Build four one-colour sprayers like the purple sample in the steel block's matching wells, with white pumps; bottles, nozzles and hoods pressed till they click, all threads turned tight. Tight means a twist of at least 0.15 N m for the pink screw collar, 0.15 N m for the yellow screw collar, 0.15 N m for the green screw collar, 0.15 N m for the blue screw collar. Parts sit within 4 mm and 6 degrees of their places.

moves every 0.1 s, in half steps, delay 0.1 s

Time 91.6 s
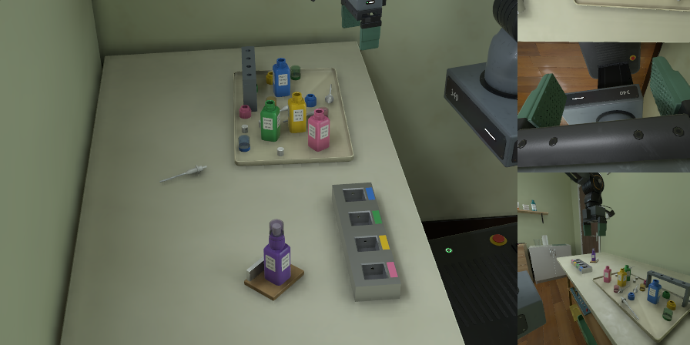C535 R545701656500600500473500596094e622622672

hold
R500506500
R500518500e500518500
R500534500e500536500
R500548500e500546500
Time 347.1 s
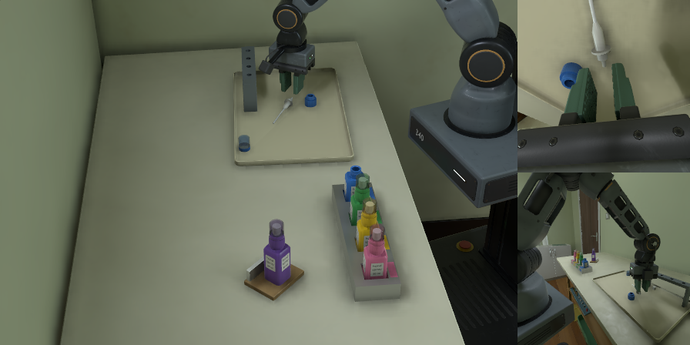C535 R511758701500600500410500543021e573654680

hold
hold
R499516502
R498532501500498500500
R498538501
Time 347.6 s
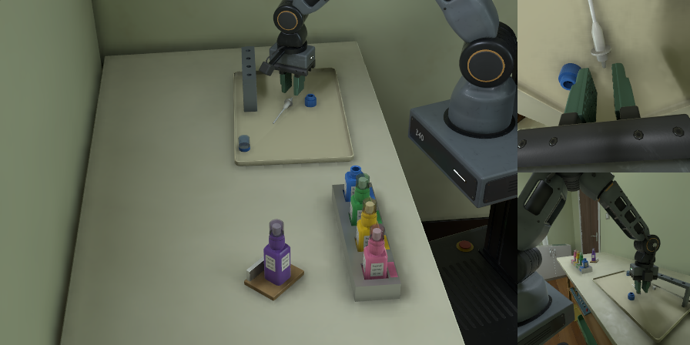C535 R512759701500600500410500543021e572654681

R499530502
R502518501
hold
hold
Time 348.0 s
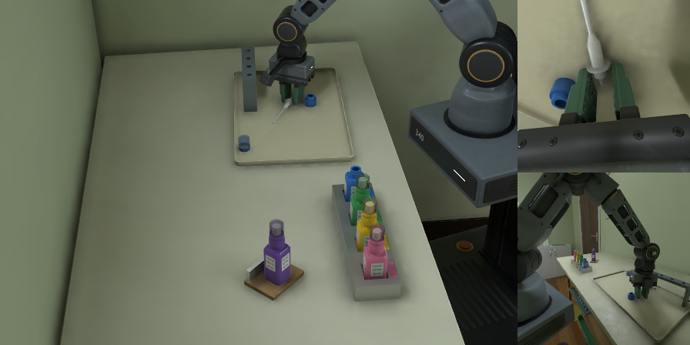C535 R511765701500600500410500543021e569657682

R500500500500500500479
hold
hold
hold
hold
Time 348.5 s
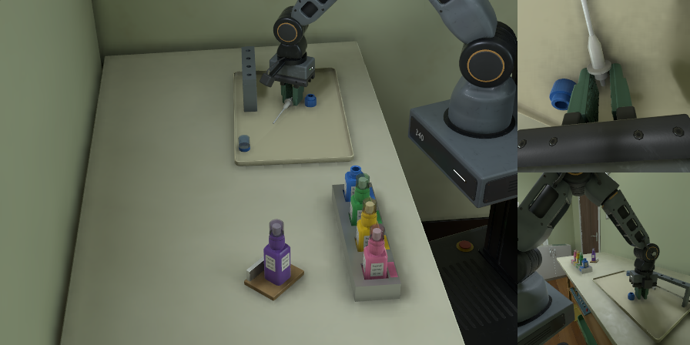C535 R512766701500600500410500543012e569657682

hold
hold
hold
R501472498500506494500
R504444495500514485500
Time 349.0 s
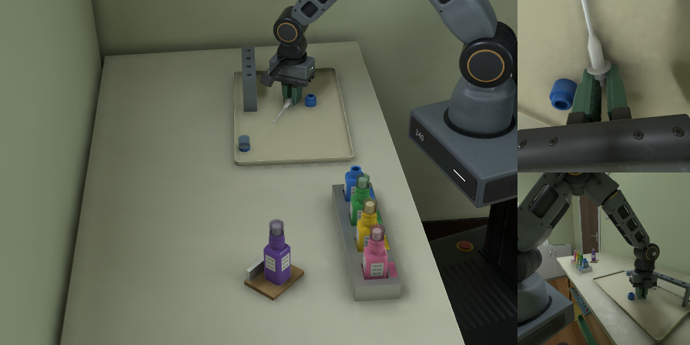C535 R512765701501600500410501543010e569657682

R509420482502528471500
R513410466503540457500
R517410447505546452500
R521416431504548449500
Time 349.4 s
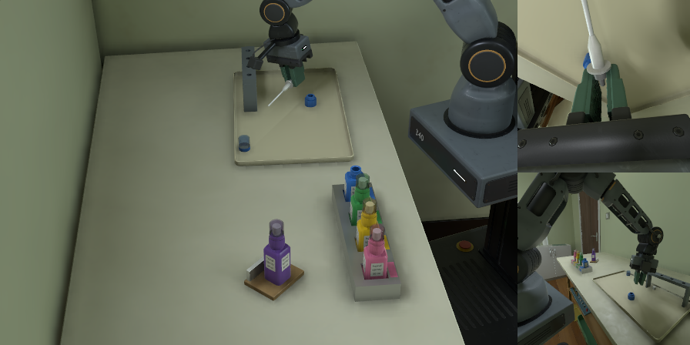C535 R514748696523597498424519562010e571655679

R525424418504548449500
R525432409502548449500
R525440403501548451500
R524444399501550451500
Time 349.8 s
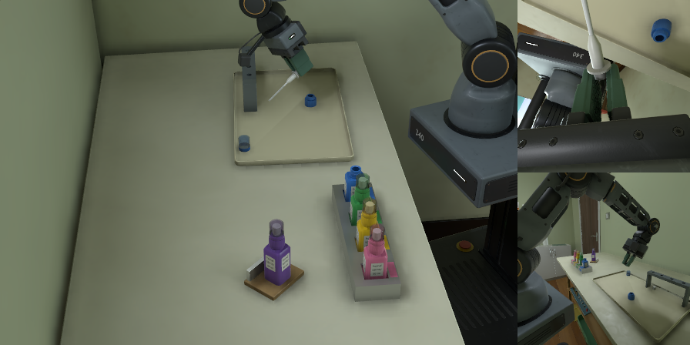C535 R518733679554583486460539583010e568656674

R524448397504550449500
R525452395502548449500
R524456392502548449500
R524460392501550451500
